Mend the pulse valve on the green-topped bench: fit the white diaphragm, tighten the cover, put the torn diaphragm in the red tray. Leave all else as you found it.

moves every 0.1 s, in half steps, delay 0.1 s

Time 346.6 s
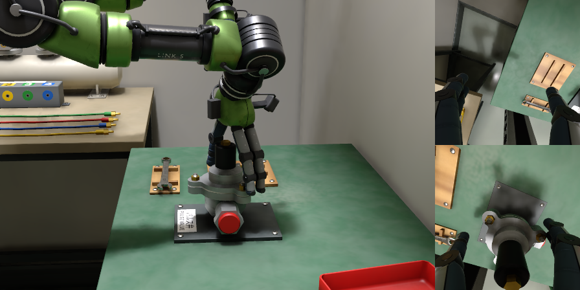C519 R503593487500600500551500414126t500425646i512568649m488574646e430519450 L497569587500600499533499406126t500575645i512427647m488426647e416520562

R486498520i500505498
R477498504i500504498
R475500493
R475502487m500496502
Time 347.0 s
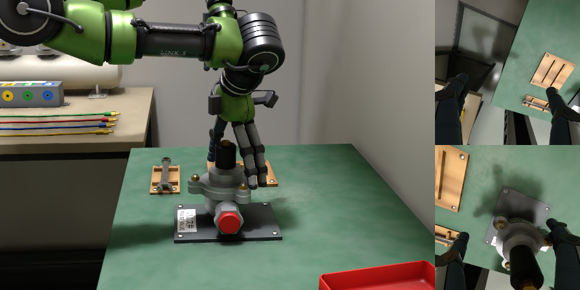C519 R501592489501600500552500414126t500425646i512573647m488578645e429520450 L497569587500600499533499406126t500575645i512427647m488426647e416520561

R475502487m500495503
R471502485m500493503
R468502485m500489504
R471500485m500486506
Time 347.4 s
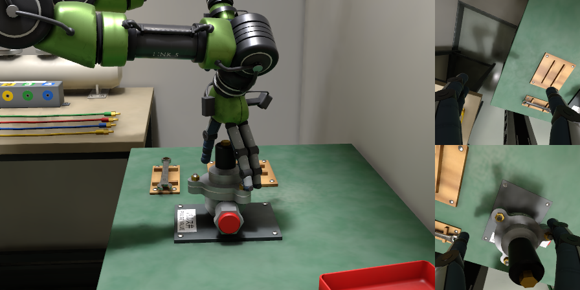C519 R498593487501600500552500415126t500425646i512574647m488582643e425520448 L497569587500600499533499405126t500575645i512427647m488426647e416520561

R474500488m500485506
R475502487m500486505
R475504487m500489503
R471504485
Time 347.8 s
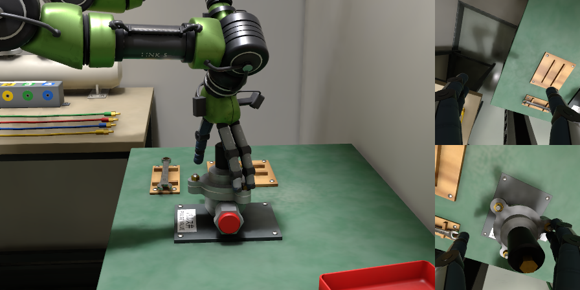C519 R495592485501600500552499415126t500425646i512581643m488569648e422521447 L497569587500600499533499406126t500575645i512427647m488426647e416520561

R471504485i500491504m500497501
R474502485i500488505m500506499
R490502479i500487506m500508498
R509500474i500489505
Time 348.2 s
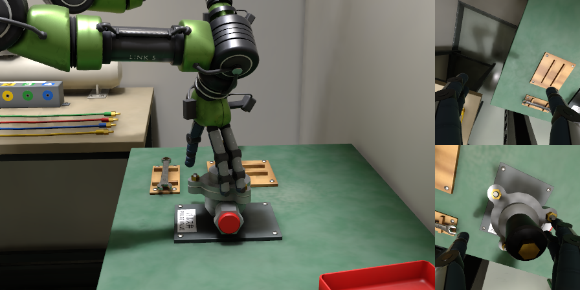C519 R492593483501600500551500414126t500425646i512576646m488570648e418521446 L496568587500600499533499405126t500575645i512427647m488426647e416520561

R514502477i500491504
Ri500494502m500502499
Ri500497501
Ri500500499
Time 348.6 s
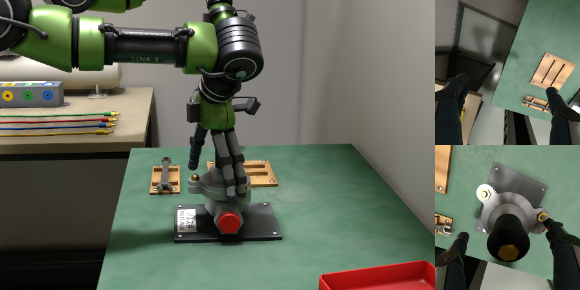C519 R494593480500600500551500414126t500425646i512568649m488574647e419521446 L497569587500600499533499406126t500575645i512427647m488426647e416520562

Ri500502499
Ri500503499
R498478501i500504499
R500442500i500504499
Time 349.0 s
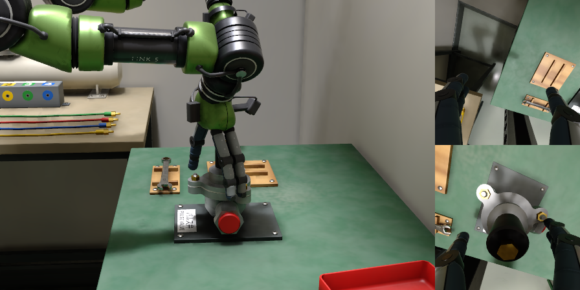C519 R494592480500600500551500414126t500425646i512571648m488574647e419521446 L497569587500600499533499406126t500575645i512427647m488426647e416520561

R499408498i500503499
R497390497i500502499
R496406498
R496442498
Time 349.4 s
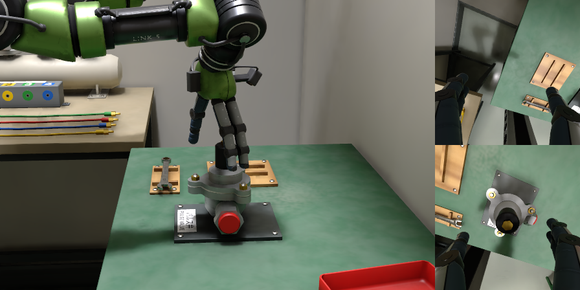C519 R494576480501600500551500414126t500425646i512573647m488574647e418521446 L497569587500600499533499406126t500575645i512427647m488426647e416520562

hold
hold
hold
hold
